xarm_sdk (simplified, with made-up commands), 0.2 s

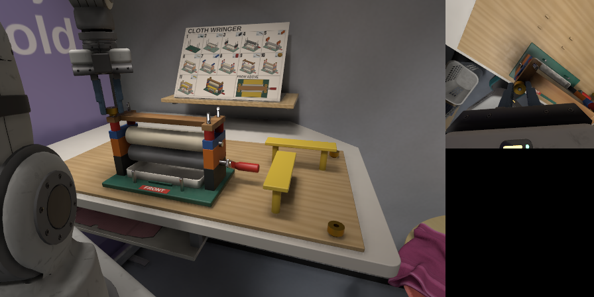R 323 255 184, 0 -1 -100, 85 -52 0, 25. Camera 41 -282 299, 73 58 -36, 62 -79 -2
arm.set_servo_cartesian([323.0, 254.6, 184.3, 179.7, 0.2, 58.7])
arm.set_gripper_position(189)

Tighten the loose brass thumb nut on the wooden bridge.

arm.set_servo_cartesian([322.8, 254.6, 184.4, 179.7, 0.3, 56.0])
arm.set_gripper_position(120)
